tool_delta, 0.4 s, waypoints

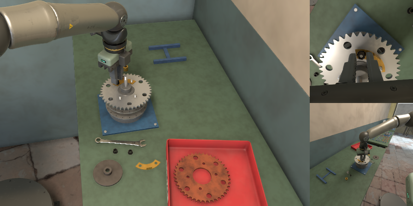R -94 648 720, 0 100 0, 53 0 85, 17. Camera 777, 3 73 69, 100 -4 0

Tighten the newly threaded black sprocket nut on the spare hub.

R501500508500500482500
